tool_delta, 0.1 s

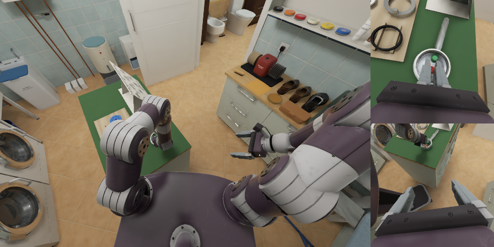R 234 577 265, -61 73 30, 40 -5 92, 94. L -185 811 427, -38 75 55, 82 0 57, 13. Base. Camera 868, 0 83 55, 100 0 0

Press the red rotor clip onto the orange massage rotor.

R500500500 L499500500500506500487 B500500500
